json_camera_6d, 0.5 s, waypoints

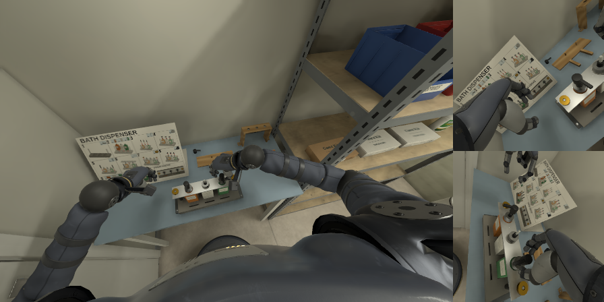R -21 105 637, 0 58 81, -90 -35 25, 33, tips 15 22 124, 24 71 126, 6 71 125, -9 40 66, -21 39 59. L -289 132 577, 0 58 82, 5 82 -58, 37, tips 15 -21 124, 24 -73 125, 6 -72 125, -10 -41 66, -21 -39 60. Base. Camera 765, 0 -58 -82
{"right": {"position": [-0.021, 0.105, 0.637], "rotation": [-0.427, 0.738, -0.523, -0.904, -0.346, 0.251], "gripper": 0.033, "thumb": [0.015, 0.022, 0.124], "index": [0.024, 0.071, 0.126], "middle": [0.006, 0.071, 0.125], "ring": [-0.009, 0.040, 0.066], "little": [-0.021, 0.039, 0.059]}, "left": {"position": [-0.289, 0.132, 0.577], "rotation": [0.999, -0.041, 0.034, 0.053, 0.816, -0.576], "gripper": 0.037, "thumb": [0.015, -0.021, 0.124], "index": [0.024, -0.073, 0.125], "middle": [0.006, -0.072, 0.125], "ring": [-0.010, -0.041, 0.066], "little": [-0.021, -0.039, 0.060]}, "base": [0.000, 0.000, 0.000]}

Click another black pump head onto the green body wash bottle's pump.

{"right": {"position": [-0.020, 0.103, 0.637], "rotation": [-0.216, 0.797, -0.564, -0.976, -0.178, 0.122], "gripper": 0.001, "thumb": [0.015, 0.029, 0.125], "index": [0.024, 0.059, 0.125], "middle": [0.006, 0.057, 0.125], "ring": [-0.009, 0.040, 0.066], "little": [-0.021, 0.039, 0.059]}, "left": {"position": [-0.289, 0.131, 0.577], "rotation": [0.999, -0.041, 0.034, 0.053, 0.816, -0.576], "gripper": 0.037, "thumb": [0.015, -0.021, 0.124], "index": [0.024, -0.072, 0.125], "middle": [0.006, -0.072, 0.125], "ring": [-0.010, -0.041, 0.065], "little": [-0.021, -0.039, 0.060]}, "base": [0.000, 0.000, 0.000]}
